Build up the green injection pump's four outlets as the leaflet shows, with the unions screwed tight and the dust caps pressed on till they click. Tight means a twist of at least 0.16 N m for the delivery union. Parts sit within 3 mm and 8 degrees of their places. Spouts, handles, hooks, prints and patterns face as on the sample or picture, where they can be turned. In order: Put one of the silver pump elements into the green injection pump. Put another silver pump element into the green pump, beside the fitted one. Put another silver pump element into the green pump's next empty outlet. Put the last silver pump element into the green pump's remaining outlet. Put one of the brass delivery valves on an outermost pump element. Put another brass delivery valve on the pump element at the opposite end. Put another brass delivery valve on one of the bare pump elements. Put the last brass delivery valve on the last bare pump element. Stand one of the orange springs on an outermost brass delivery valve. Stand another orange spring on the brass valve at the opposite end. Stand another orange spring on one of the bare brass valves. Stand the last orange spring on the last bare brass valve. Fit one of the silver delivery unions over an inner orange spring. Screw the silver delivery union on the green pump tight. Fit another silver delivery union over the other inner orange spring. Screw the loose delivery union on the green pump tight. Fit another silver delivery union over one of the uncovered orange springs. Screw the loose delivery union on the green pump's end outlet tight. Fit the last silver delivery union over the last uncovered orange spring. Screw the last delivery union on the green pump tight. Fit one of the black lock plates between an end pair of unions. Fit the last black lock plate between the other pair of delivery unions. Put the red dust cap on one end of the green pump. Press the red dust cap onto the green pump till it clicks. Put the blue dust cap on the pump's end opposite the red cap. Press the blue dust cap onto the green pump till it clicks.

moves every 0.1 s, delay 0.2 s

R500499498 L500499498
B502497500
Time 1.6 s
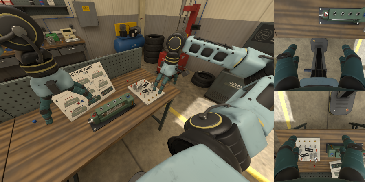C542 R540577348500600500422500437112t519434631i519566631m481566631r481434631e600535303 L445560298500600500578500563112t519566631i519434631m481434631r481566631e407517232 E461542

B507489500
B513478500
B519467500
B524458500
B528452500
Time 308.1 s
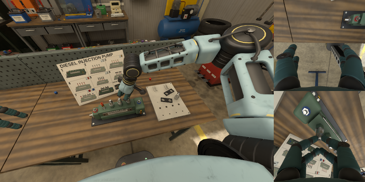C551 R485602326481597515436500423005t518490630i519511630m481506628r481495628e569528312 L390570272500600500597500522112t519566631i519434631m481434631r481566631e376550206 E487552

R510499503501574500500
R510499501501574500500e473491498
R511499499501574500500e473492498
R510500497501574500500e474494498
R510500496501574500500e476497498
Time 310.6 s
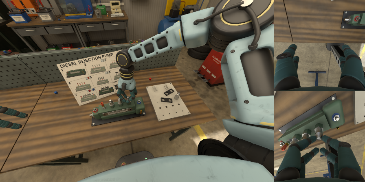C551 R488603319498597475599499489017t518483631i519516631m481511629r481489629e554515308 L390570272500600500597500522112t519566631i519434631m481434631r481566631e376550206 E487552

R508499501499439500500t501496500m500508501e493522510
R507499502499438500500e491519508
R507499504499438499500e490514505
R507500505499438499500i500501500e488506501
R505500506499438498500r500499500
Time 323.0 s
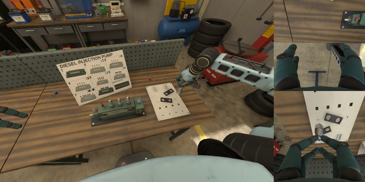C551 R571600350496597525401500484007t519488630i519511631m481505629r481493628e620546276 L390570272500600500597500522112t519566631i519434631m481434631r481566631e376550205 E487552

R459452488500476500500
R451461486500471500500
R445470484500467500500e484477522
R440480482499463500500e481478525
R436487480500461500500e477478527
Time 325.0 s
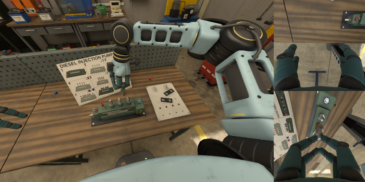C551 R475579319482597484563499422007t519488630i519511631m481505629r481493628e560528313 L390570272500600500597500522112t519566631i519434631m481434631r481566631e376550205 E487552

R452505483500466501500e438511493
R457506485500470501500e444510489
R463508487500474502500
R473511490500480502500
R482514493501487501500
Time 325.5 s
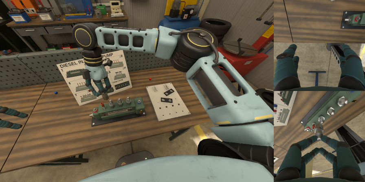C551 R455581312491597477591499460007t519488630i519511631m481505629r481493628e536532311 L390571272500600500597500522112t519566631i519434631m481434631r481566631e377550205 E487552

R492516496501493501500
R497517498
R500512499
R501506499
hold
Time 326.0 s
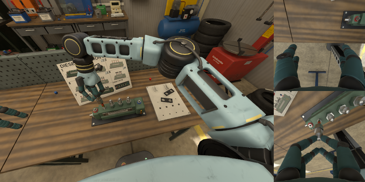C551 R450587311493597476596500471007t519488630i519511631m481505629r481493628e530536309 L390570272500600500597500522112t519566631i519434631m481434631r481566631e376549205 E487552

hold
hold
hold
hold
hold
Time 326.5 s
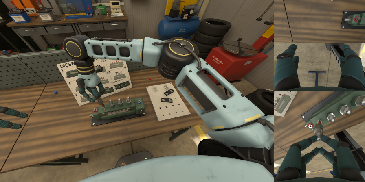C551 R450588311493597476596500471007t519488630i519511631m481505629r481493628e530536309 L390570272500600500597500522112t519566631i519434631m481434631r481566631e376550205 E487552

R502499499
R503499499
hold
hold
hold
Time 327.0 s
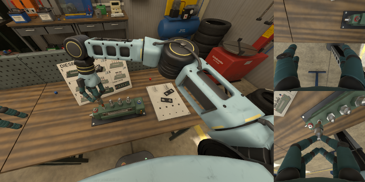C551 R451588311493597476596500471007t519488630i519511631m481505629r481493628e530536309 L390570272500600500597500522112t519566631i519434631m481434631r481566631e376550205 E487552

hold
R502505498
R503512498
R503518498
R502520499e499508501
R502519499e498507501
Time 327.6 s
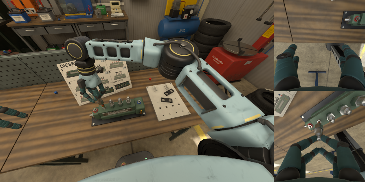C551 R451590310493597476596500471007t519488630i519511631m481505629r481493628e531538310 L390570272500600500597500522112t519566631i519434631m481434631r481566631e376550205 E487552

R502516499e498505500
R502513499
R502510499
R501509499
R501508500
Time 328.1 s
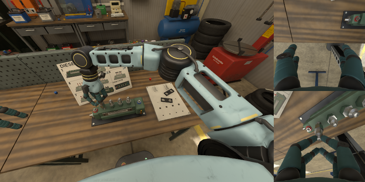C551 R451597310493597476596500471007t519488630i519511631m481505629r481493628e531540310 L390570272500600500597500522112t519566631i519434631m481434631r481566631e376549205 E487552

R501508500
R501507500
hold
hold
hold
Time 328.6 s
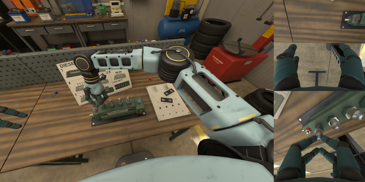C551 R451601311493597476596500471007t519488630i519511631m481505629r481493628e531542310 L390570272500600500597500522112t519566631i519434631m481434631r481566631e376549205 E487552

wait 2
R500500500500511500500t500514494i500477488m500484491r500516492
R498500500500524500500t500520490i500469481m500476484r500524485
R497500502500543500500t500520489i500468480m500475483r500525484e511492504
R496499504500557500500m500476484r500524485
R495499505500567500500t500519490i500469481r500523486e513481502
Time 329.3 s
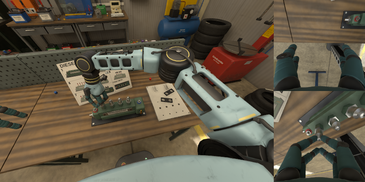C551 R450601311489597478590500456005t519489630i519510631m481505628r481494628e532541311 L390570272500600500597500522112t519566631i519434631m481434631r481566631e376549205 E487552

R496499506500572500500r500523485e510477499
R497499507500574501500e504474496
R499499508500574501500e499473493
R501499508500574501500e494473490
R503499508500574501500e486473486
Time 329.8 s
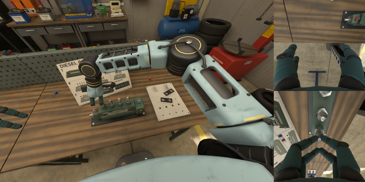C551 R448602314476597497515500401005t519490630i519510631m481505628r481494628e536532311 L390570272500600500597500522112t519566631i519434631m481434631r481566631e376549205 E487552

R505500508500574500500i500468480r500524485e481475483
R506500507500574500500e476479481
R508499506501575500500e473484480
R509499505501575500500e472489480
R510499503501575500500e474500485
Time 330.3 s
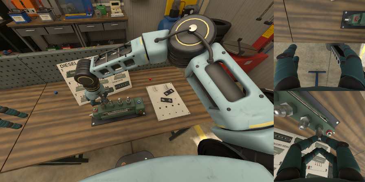C551 R449602318485597519421500438005t519489630i519510631m481505628r481495628e529522305 L390571272500600500597500522112t519566631i519434631m481434631r481566631e376550206 E487552

R510500501501574500500e478512492
R510499499501574500500e480521497
R510500498500574500500e482526500
R510500496500575499500e484526499
R509500494500575499500e486525499
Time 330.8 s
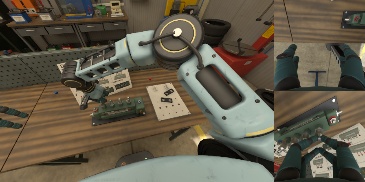C551 R453602319509597523408499539005t519489630i519510631m481505628r481495628e521526301 L390570273500600500597500522112t519566631i519434631m481434631r481566631e376549206 E487552

R508499492500575499500e487520498
R506499492500574499500e490515497
R504499491500574499500e492511497
R502500490500574499500e498508499
R501499490500574500500e502505504
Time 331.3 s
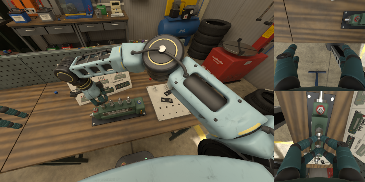C551 R456602315524597503489500599005t519489630i519510631m481505628r481495628e517533301 L390571272500600500597500522112t519566631i519434631m481434631r481566631e377549206 E487552

R499499491500574500500e507503507
R497499492499574500500e511499508
R496500493499572500500t500515493i500476486m500481488r500519489e513495508
R496499495499562500500t500505498i500491496m500493497r500507497
R497499496499548500500t500499500i500501500m500501500r500499500
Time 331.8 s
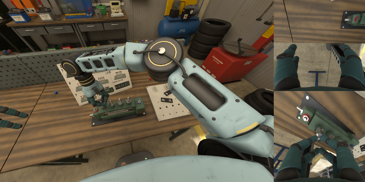C551 R454602311514597481581500558005t519489630i519510631m481505628r481495628e521533303 L390571272500600500597500522112t519566631i519434631m481434631r481566631e377549205 E487552

R498499497499529500500t500497500i500503500m500503500r500497500
R500499497499513500500t500496500i500505500m500505500r500495500
R502497499499494500500t500494500i500507500m500509501r500493501
R504495499500478500500i500506500m500509502r500492502
R506493501500458500500t500498501i500504500m500508502r500493502
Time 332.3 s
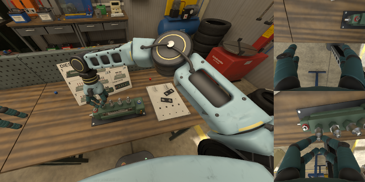C551 R452602310502597476600500510013t519485630i519514631m481509629r481490629e524531305 L390570272500600500597500522112t519566631i519434631m481434631r481566631e376550205 E487552

R508493502500442500500e483505490
R508494504500432500500r500497501e482504488
R508496505500428500500e484502489
R507498506500426500500m500501500e489501492
R505499507500426500500r500499500e493498494
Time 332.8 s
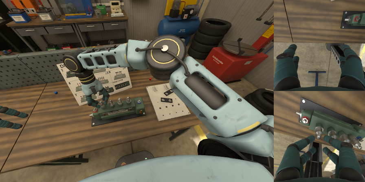C551 R455600312517597483570500571021t519481631i519519631m481518631r481483631e518533301 L390570272500600500597500522112t519566631i519434631m481434631r481566631e376550205 E487552

R503499508500426500500e498496497
R501499508500426500500e503494500
R500499507500426500500e507492503
R498499507500426500500e511493506
R496499506500426500500e514494508
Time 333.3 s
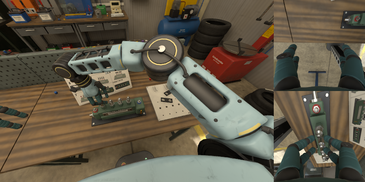C551 R456599316523597507472500596021t519482631i519519631m481518631r481482631e518531301 L390570272500600500597500522112t519566631i519434631m481434631r481566631e376549205 E487552

R495499505500427500500e517496510
R493500503500427500500e519498511
R493500501500426500500e521499512
R492500499500426500500e523503513
R493499497500426500500e523505513
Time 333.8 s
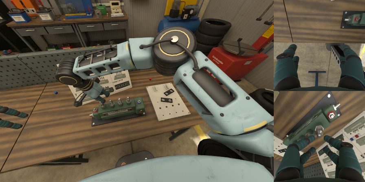C551 R453599319506597524403500523021t519482631i519519631m481518631r481482631e526529305 L390570272500600500597500522112t519566631i519434631m481434631r481566631e376549206 E487552

R493499495500426501500e523511514
R494499494500426501500e521514513
R496499493500426501500e519517512
R497499492500426501500e514520510
R498499491500426501500e509522508
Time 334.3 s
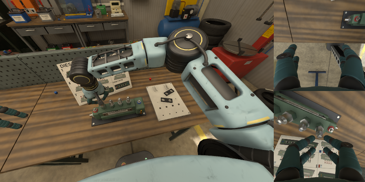C551 R449599317482597516433500426021t519482631i519519631m481518631r481482631e535532311 L390570272500600500597500522112t519566631i519434631m481434631r481566631e376550205 E487552

R500500490500426501500e503524506
R502500490500426501500e498523503
R504500491500426501500e492521500
R506500492500426501500e485518497
R507501493500428501500t500505500i500495500m500495500r500505500e483513494
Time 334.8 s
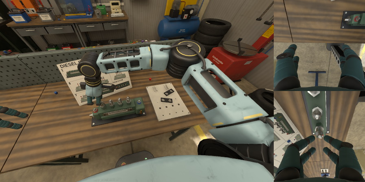C551 R448600313477597492532499405021t519482631i519519631m481518631r481482631e537542313 L390571272500600500597500522112t519566631i519434631m481434631r481566631e376550205 E487552

R507504493500438501500
R506506495500452501500t500505500m500495500
R505506497500470501500t500505500i500495500m500495500r500505500
Rt500504500i500495500m500495500r500505500
Rt500501500i500499500m500499500r500501500
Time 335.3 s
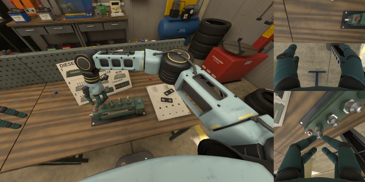C551 R450600311491597476594500465012t519487631i519514631m481514631r481486631e531546311 L390570272500600500597500522112t519566631i519434631m481434631r481566631e376549206 E487552

R502500499t500509495i500488494m500488494r500512494
Rt500517491i500477487m500478487r500522487
Rt500518490i500475486m500477486r500523486
Rt500516492i500477488m500482490r500517490
Rt500512495i500483492m500489494r500511494
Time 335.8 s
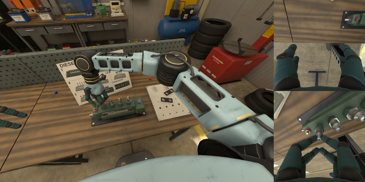C551 R451601311493597476596500472006t519489630i519511630m481505628r481495628e531546311 L390570272500600500597500522112t519566631i519434631m481434631r481566631e376549206 E487552

Rt500510496i500486494m500491496r500509496
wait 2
R501499499500511500500r500509496
R499499500500524500500
R497499502501543500500e511495505
R496499504501558500500t500512495i500483492m500488494r500512494
R496499505500568500500e515484504
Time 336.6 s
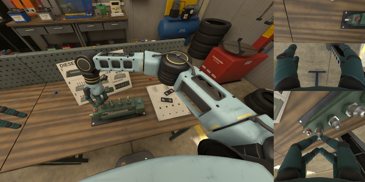C551 R450601311488597478587500451006t518489630i519512630m481506628r481494628e533546312 L390570272500600500597500522112t519566631i519434631m481434631r481566631e377549205 E487552

R497499507500572500500t500514494i500479490m500485492r500515492
R499499508499574500500t500516492i500477487m500483490r500517490
R500499508500574500500t500517491i500474485m500480488r500520488
R502499508500575501500t501518490i500472483m500478486r500522486e497479496
R504499508500574501500t501519491i500471483e490478493
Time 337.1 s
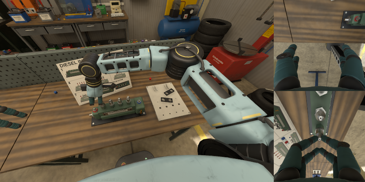C551 R448601314476597499505500400006t518490630i519512630m481505628r481495628e538539313 L390570272500600500597500522112t519566631i519434631m481434631r481566631e376549206 E487552

R506499507500574501500m500478486r500522486e485480491
R507499506500574500500e480483488
R509499505500575500500e477486487
R510499504500575500500e475490486
R510499502501575500500t500517491i500473484m500480487r500520487e473494485
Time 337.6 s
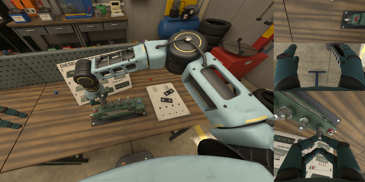C551 R450602318487597520415500447005t519490630i519512630m481505628r481495628e532531309 L390570272500600500597500522112t519566631i519434631m481434631r481566631e376549206 E487552

R510499500501574500500e474499486
R510499498501574500500i500474485m500481488r500519488e475502486
R510499496500574500500e477506488
R509499495500574500500t500517492e479508489
R508499493500574500500m500480488e481508490
